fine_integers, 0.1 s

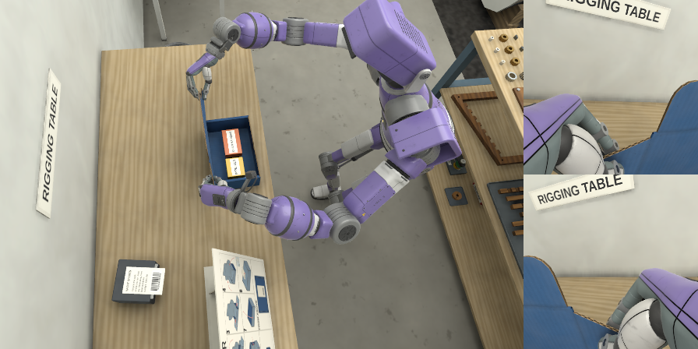R 649 -149 1045, 1 71 -70, 100 -1 0, 0, tips 15 40 124, 17 52 125, 5 52 125, -13 50 121. L 650 150 1044, -1 -70 -71, -100 2 0, 0, tips 16 -39 124, 22 -51 125, 4 -51 124, -13 -50 122. Base. Camera 645 591 2108, -12 -38 -92, -98 17 6
64919,-14920,104474,-17690,-17510,-7402,0,1532,4013,12392,1730,5226,12478,470,5176,12495,-1310,5045,12143,65040,15029,104386,17463,-17731,7185,0,1601,-3897,12370,2203,-5131,12547,385,-5118,12366,-1327,-4952,12167,0,0,0

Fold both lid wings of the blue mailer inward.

64193,-14929,104480,-19517,-15624,-7794,0,1900,7037,10860,1933,3536,11718,492,4333,12078,-1191,4701,11966,64231,15034,104394,19378,-15842,7709,25,1950,-6796,10914,1886,-3275,11636,439,-4561,12051,-1211,-4469,11938,10,-14,-1
